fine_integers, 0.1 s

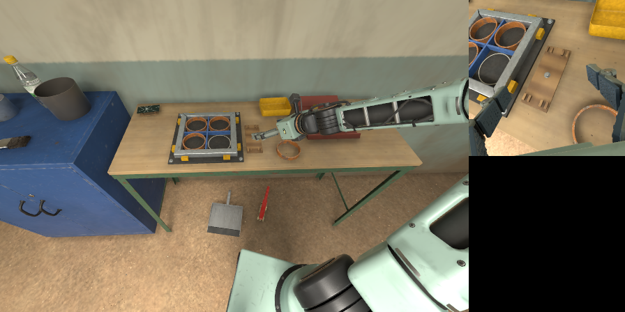R 548 168 930, 46 56 -69, 77 -63 0, 120. Base. Camera -8 154 1454, 59 16 -79, 26 -97 0
54763,16816,93016,-23601,-11208,-10126,12040,0,0,0

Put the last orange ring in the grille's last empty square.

54287,11618,92916,-24004,-11044,-9982,12538,15,-3,-1
